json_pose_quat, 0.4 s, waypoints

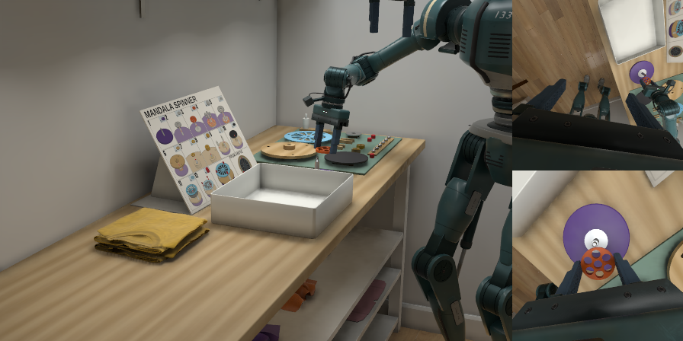R 444 -283 100, 17 1 -99, 13 -99 1, 57. L 507 51 478, 0 0 -100, 0 -100 0, 110. Base. Camera 1766 1499 668, -50 -82 -28, -86 52 0
{"right": {"position": [0.444, -0.283, 0.100], "rotation": [0.000, 0.994, 0.067, 0.086], "gripper": 0.057}, "left": {"position": [0.507, 0.051, 0.478], "rotation": [0.000, 1.000, 0.000, 0.000], "gripper": 0.110}, "base": [0.000, 0.000, 0.000]}

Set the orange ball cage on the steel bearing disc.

{"right": {"position": [0.469, -0.280, 0.095], "gripper": 0.047}, "left": {"position": [0.506, 0.051, 0.478]}}
